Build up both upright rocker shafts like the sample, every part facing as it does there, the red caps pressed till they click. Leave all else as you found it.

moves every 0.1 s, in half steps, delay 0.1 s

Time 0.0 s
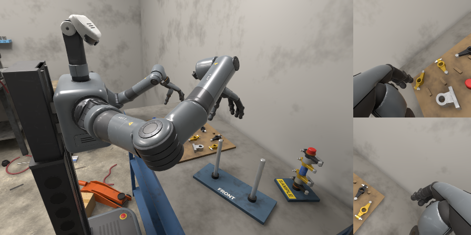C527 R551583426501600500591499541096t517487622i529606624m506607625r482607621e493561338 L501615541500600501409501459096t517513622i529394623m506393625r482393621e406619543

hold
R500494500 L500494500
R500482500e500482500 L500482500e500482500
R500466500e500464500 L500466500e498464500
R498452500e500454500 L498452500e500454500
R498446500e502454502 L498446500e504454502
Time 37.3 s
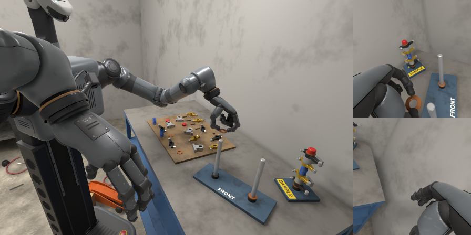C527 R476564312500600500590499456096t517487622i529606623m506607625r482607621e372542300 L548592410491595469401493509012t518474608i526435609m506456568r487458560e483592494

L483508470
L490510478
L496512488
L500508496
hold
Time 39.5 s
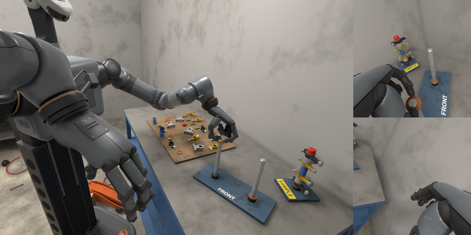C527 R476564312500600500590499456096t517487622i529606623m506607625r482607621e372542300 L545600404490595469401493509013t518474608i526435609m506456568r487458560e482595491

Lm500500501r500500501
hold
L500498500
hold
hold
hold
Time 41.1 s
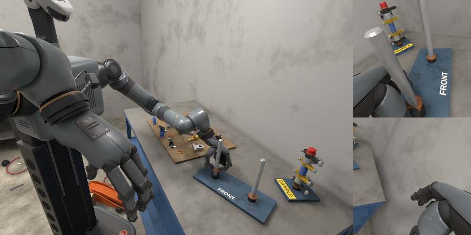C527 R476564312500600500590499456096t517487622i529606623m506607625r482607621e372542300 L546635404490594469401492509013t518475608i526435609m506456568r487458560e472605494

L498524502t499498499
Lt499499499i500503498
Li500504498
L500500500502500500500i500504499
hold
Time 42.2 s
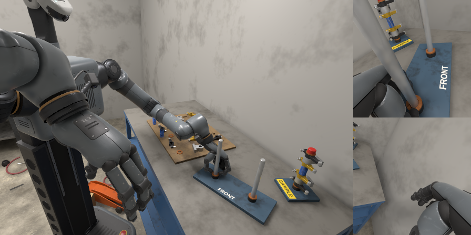C527 R476564312501600500590499456096t517487622i529606623m506607625r482607621e372542300 L546640404490595469401493509013t518474608i526435609m506456568r487458560e470606493

L500498500t500503500i500497500
L500478500t500505500i501492501m500500501r500500501
L502450498i501492501m500500504r500501503
L502416498t500503500m500500505r500501504
L500394500i500498500m500500504r500501504e530468501
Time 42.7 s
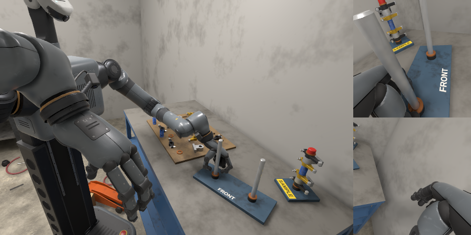C527 R476564312500600500590499456096t517487622i529606623m506607625r482607621e372542300 L546635404490595469401493509022t518480608i526427609m506456570r487459562e472605493

L500380500m500500503r500500503e536462497
L500376498r500500502e538460489
L500382498
L502392498
L502418500
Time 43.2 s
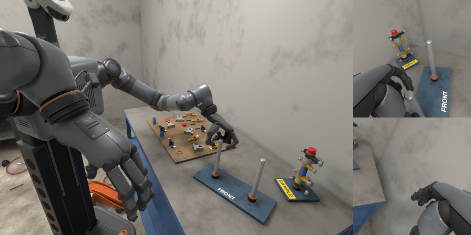C527 R476564312500600500590499456096t517487622i529606623m506607625r482607621e372542300 L545604404490595469401493509024t517482608i526426609m506456575r487460566e480596491

L500444500
L500472500
hold
hold
hold
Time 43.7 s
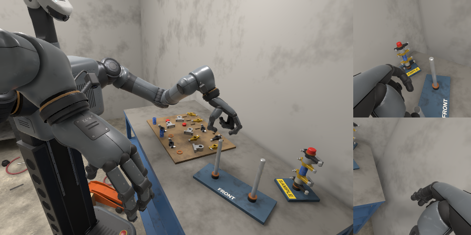C527 R476564312500600500590499456096t517487622i529606623m506607625r482607621e372542300 L545591404490595470401493509024t517482608i526426609m506456575r487460566e485591489

hold
hold
L500502500
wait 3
Lt500500501i500499502
Lt499505507i500493509
Lt499515514i501482515
Lt500526513i502476512
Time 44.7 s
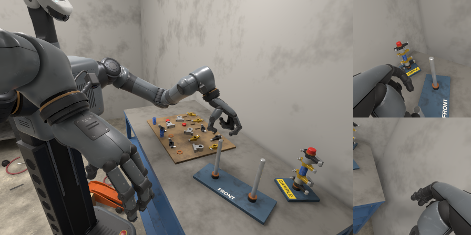C527 R476564312500600500590499456096t517487622i529606623m506607625r482607621e372542300 L546591404490595470401493509027t517483610i527423613m506456575r487460566e485591489

Lt501524507i502482505
Li501490499
Lt500507499i500495499
hold
hold
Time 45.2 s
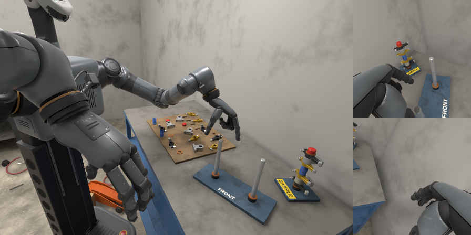C527 R476564312500600500590499456096t517487622i529606623m506607625r482607621e372542300 L546591404490595470401493509069t517511622i529396624m506456575r487460566e485591489

hold
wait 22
L492498510498514500500t500492502i499509502
L484498520496530500500t500486502i499515502
L477496532496548502500t500486501i499514500
L471496543496562502500i499510499
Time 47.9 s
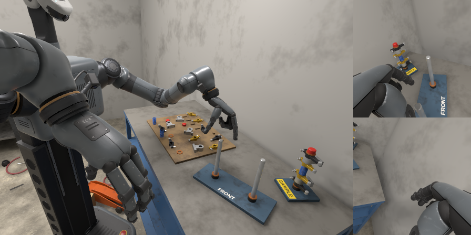C527 R476564312500600500590499456096t517487622i529606623m506607625r482607621e372542300 L544591405487594470402493520061t517507623i528403626m506456575r487460566e483592492

L465496545494570502500i499509499
L465500545496574504500i499512500
R500500498 L465506543496574506500t500498498i499513500
R500500498 L463510541496574506500t500492499i500505500
L461518541496574506500t500488500i500504500
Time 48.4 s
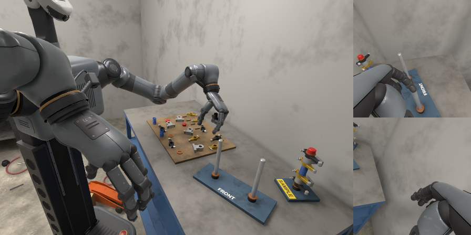C527 R476564312501600500590499456096t517487622i529606623m506607625r482607621e372542300 L534592418468593482434492575041t517496624i526422625m506456575r487460566e480591501

L461526543498574506500t500489500
L459536543500576506500t500501500i500501500e508486504
L459542541500574506500t500498500i500506499m500500499r500500499e512468516
L459552541502574506500t500498500i500501500m500501500r500500501e512456522
L457558543502574506500t500495500r500500501e512454520
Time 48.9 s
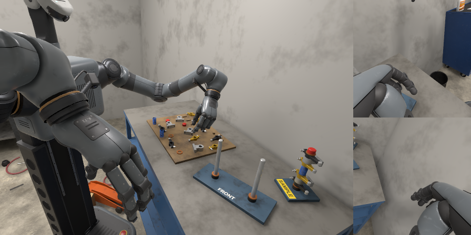C527 R476564312500600500590499456096t517487622i529606623m506607625r482607621e372542300 L523600429459591507498492600029t517487623i526427624m506456575r487460566e481587504

L455562543502574506500t499499500m500500501e512456514
L453562541502574504500t500496500i500503500m500500499r500500499e512460510
L451562541502574504500t500498500i500499500m500499500r500500499e512462506
L451562543504574504500t500497500i500502500e510466504
L453560543504570502500t500499500i500498500m500500501e510466502
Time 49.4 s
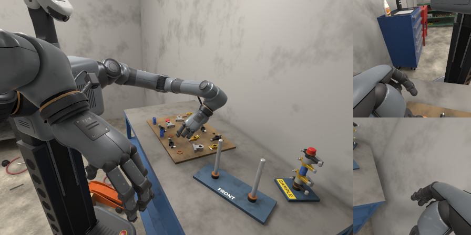C527 R476564312500600500590499456096t517487622i529606623m506607625r482607621e372542300 L511616442470589535563491577023t517482623i526429625m506456574r487460566e484576507

L457556541504564502500r500500501e508470502
L467542533502550502500e508474500
L476526522502534500500e506480500
L488512510502516500500e502486502
L496504502
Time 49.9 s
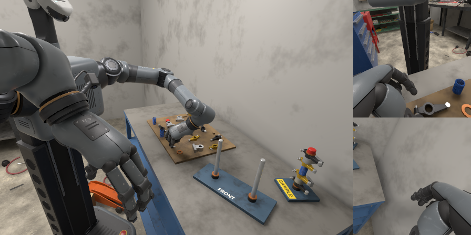C527 R476564312500600500590499456096t517487622i529606623m506607625r482607621e372542300 L502629452491587549593490535023t517481623i526427625m506456575r487460567e486568508

L500500498
hold
hold
hold
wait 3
L494514514
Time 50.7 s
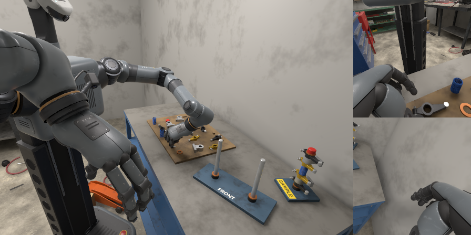C527 R476564312500600500590499456096t517487622i529606623m506607625r482607621e372542300 L501630452492587549594490533023t517481623i526427625m506456575r487460567e486568508

L490528526
L491536528
L492538524
L494536514
L498528504
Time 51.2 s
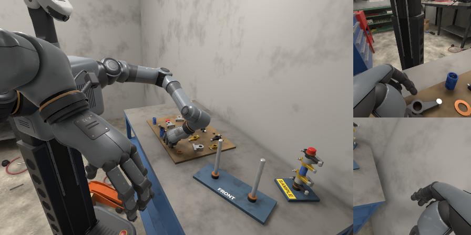C527 R476564312500600500590499456096t517487622i529606623m506607625r482607621e372542300 L499638458491587549594490533023t517481623i526427625m506456575r487460567e484569511

L500516500
hold
hold
L500500500t500497500i500502500
Lt500495500i500504500
hold
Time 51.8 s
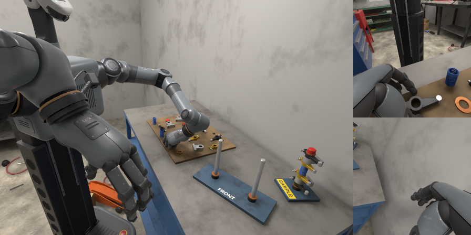C527 R476564312500600500590499456096t517487622i529606623m506607625r482607621e372542300 L499641458492587549594490533021t517479624i526427625m506456575r487460567e484571510

Lt500496500i500504500
Lt500496500i500504500
Li500504500
Lt500496500i500504500
Lt499496500i499504500
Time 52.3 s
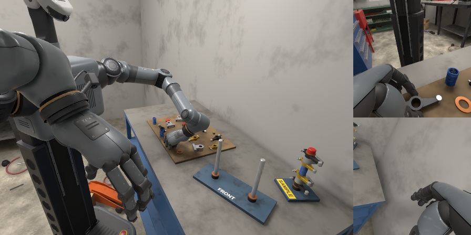C527 R476564312500600500590499456096t517487622i529606623m506607625r482607621e372542300 L499641458492587549594490533013t517474624i525434625m506456575r487460567e484571510

Lt500497499i500502499r500500499
Lt500491498i499507498m500500497r500500498
Lt501485496i499513496r500500497
Lt500490497i499509497m500500497r500500497
L500498500t501488497i499510497m500500497r500500497
L500486500t501487496i499511496m500500497r500500497
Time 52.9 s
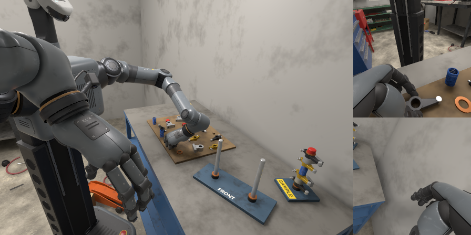C527 R476564312500600500590499456096t517487622i529606623m506607625r482607621e372542300 L499641458492587549594490533011t517473623i525435624m506456572r487460564e484571511

L500466498t502487496i499512496m500500497r500500497
L506440494500492500500t503492498i499508498m500500497r500500497
L516418486500482500500t504496500i500505499m500500497r500500497
L533412471500460500500t503494499i499507498m500500497
L547420461500440500500t502492498i499509497m500500497r500499498
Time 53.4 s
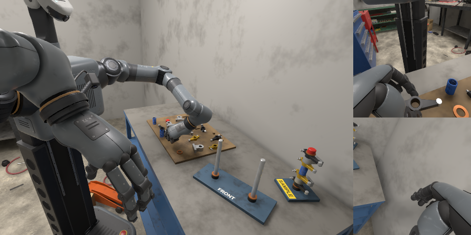C527 R476564312500600500590499456096t517487622i529606623m506607625r482607621e372542300 L501629456489587548591490539011t516472623i525435625m506456567r487459559e484566512

L557428455500430500500t502489497i499510497
L557438453500428502500t502488497i499511497m500499498r500499499e506476496
L557442455500426502500t503487497i499512496r500499499e504476498
L555444457500426500500t503486497i499513496r500499499e500476504
L553444457500426500500t503485496i499514495r500499499
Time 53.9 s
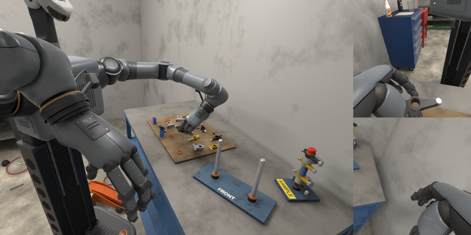C527 R476564312500600500590499456096t517487622i529606623m506607625r482607621e372542300 L514610444462587532551490586011t516472623i525435624m506455564r487458557e486559511

L551444457500426500500
L551448457500426498500
L551454459500426498500
L549462457500424500500
L547468457500426500500
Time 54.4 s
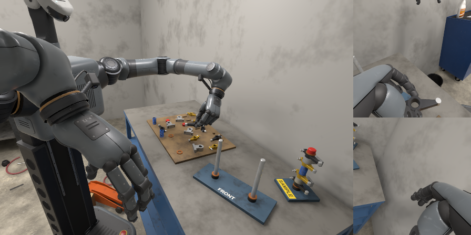C527 R476564312500600500590499456096t517487622i529606623m506607625r482607621e372542300 L528595431450587501484490598010t516472623i525435624m506455564r486457556e484553514

L545474457500426498500e486472516
L543482457502426498500e488470512
L543488455502424500500
L541492455500426500500
L539498453500426498500
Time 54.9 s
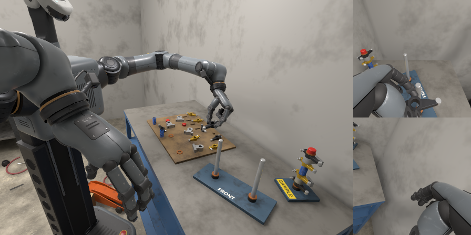C527 R476564312500600500590499456096t517487622i529606623m506607625r482607621e372542300 L541589418461587469424489564010t516472623i525435624m506455564r486457556e481547517

L537502451500426498500
L537504449500428498500
L537504447502426498500t505486496
L539504445502426498500
L539504445502424498500
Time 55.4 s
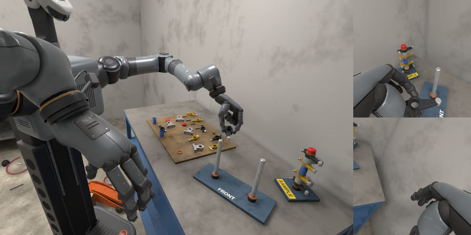C527 R476564312500600499590499456096t517487622i529606623m506607625r482607621e372542300 L553588405490587451401489501010t516472623i525435624m506455564r486457556e487550509

L539504445502426498500e542520395
L539502443502426498500e538514377
L537502443502428498500e528508367
L533504445504434498500
L523500460504450498500
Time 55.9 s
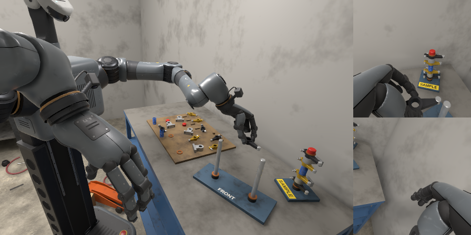C527 R476564312500600499590499456096t517487622i529606623m506607625r482607621e372542300 L565589390523587456423488437010t518472623i525435624m506455564r486457556e498556479

L514500474502466498500
L508500490500482498500
hold
R500498504
hold
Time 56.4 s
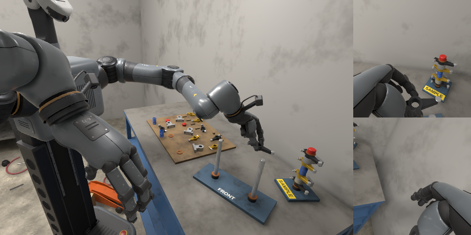C527 R476564312500600500590499456096t517487622i529606623m506607625r482607621e372542300 L570589384535587465443490418010t518472623i525435624m506455564r486457556e498556462

L498500496
R498500498 L500502478500498500500
L503504462498496500500
L503506456496496498500
L503506462496498498500
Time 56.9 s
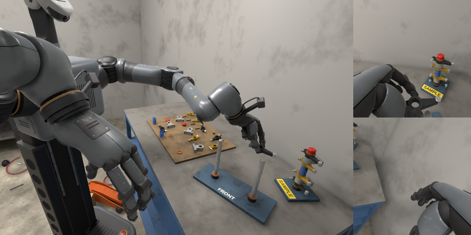C527 R476564312500600499590499456096t517487622i529606623m506607625r482607621e372542300 L570589380536586464445489418010t518472623i525435624m506455564r486457556e497556457

L504508480
L504512496498500500500t502485496
L504514504
L504514504
R500500500 L504514504
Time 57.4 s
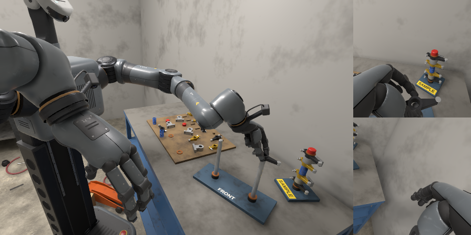C527 R476564312500600500590499456096t517487622i529606623m506607625r482607621e372542300 L571592375536585463445487417010t517472623i525435624m506455564r486457556e496558451

L504514504
L502514502
L498518500
L498530500e500506498
L498546500
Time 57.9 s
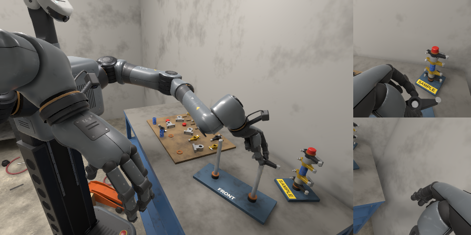C527 R476564312500600500590499456096t517487622i529606623m506607625r482607621e372542300 L572597376536585463445487417010t517472623i525435624m506455564r486457556e496560451

L498566500
L498582500
L498590500
L498590502
L496588502e488534488
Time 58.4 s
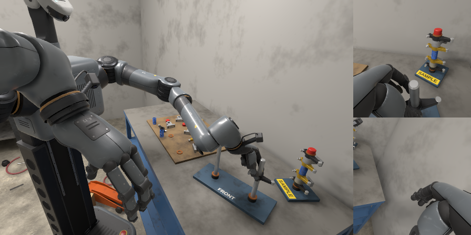C527 R476564312500600500590499456096t517487622i529606623m506607625r482607621e372542300 L572616375536585463445487417010t517472623i525435624m506455564r486457556e494568450

L496580502e488528484
L498560502500498500500
L498540502
L498518502
hold
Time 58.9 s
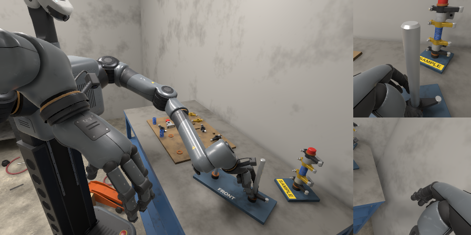C527 R476564312500600500590499456096t517487622i529606623m506607625r482607621e372542300 L572634375537586463446488417010t517472623i525435624m506455564r486457556e490575446

hold
hold
L498502502t501493498i499507498
L498504502t500499500i500500501
Lt500501500i500499500
Lt500501500i500499500
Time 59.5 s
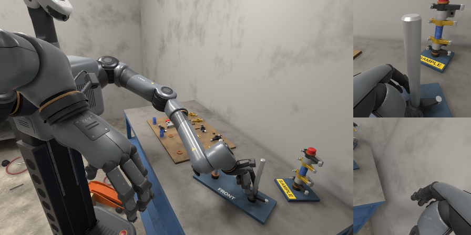C527 R476564312500600500590499456096t517487622i529606623m506607625r482607621e372542300 L572635376537585463446488417012t517473623i525435624m506455564r486457556e490576446

Lt500502500i500498499
R500500500 L500496500t500502500i500498500
L500472500t500506500i501494500m500501504r500501504
L500444498i501496500m500500506r500501505
L502410500i500497500m500500506r500501505
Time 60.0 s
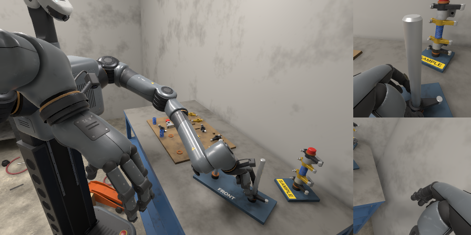C527 R476564312500600500590499456096t517487622i529606623m506607625r482607621e372542300 L572633376537586463446487417017t517477623i526431624m506455565r486458557e490575447

L500386500m500500506r500501505e522448522
L500372500m500501505r500501505e520440518
L500372500r500501504e512444514
L500386500500502500500m500500502e510450508
L500410506500506500500
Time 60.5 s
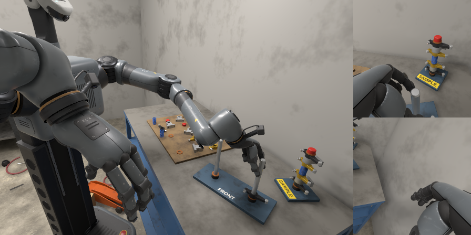C527 R476564312500600500590499456096t517487622i529606623m506607625r482607621e372542300 L572604376537585463446488417022t517480623i526428624m506456574r487459566e495562451

L503446530502516502500
L503480560502530502500
L502514594504548504500
R502498506 L500534618504560504500e493502668
L498544628504566502500e475496667
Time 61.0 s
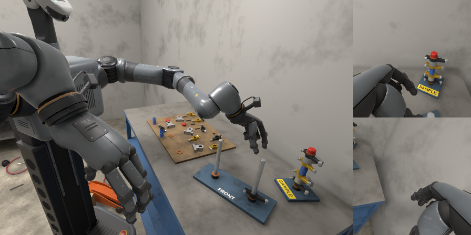C527 R476564311501600500590499456096t517487622i529606623m506607625r482607621e372542300 L572592387527587458429489431022t517480623i526428624m506456575r487460566e498558471

L496544626506568502500e459492649
L498544622506568500500e452482625
R498502496 L498546620506568500500
L500544616506566500500
L502540612504562498500
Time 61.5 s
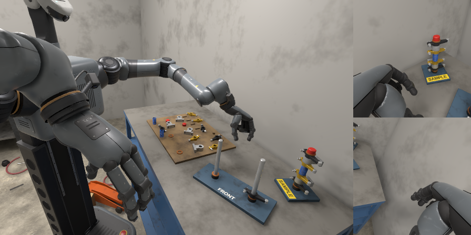C527 R476564312500600500590499456096t517487622i529606623m506607625r482607621e372542300 L570605421498590456402490485022t517480623i526428624m506456575r487460566e488554508

R500500500 L502540608504558498500
L500538604506558496500
L498538600506560496500
L498542606506562496500e496534502
L496542608506564496500
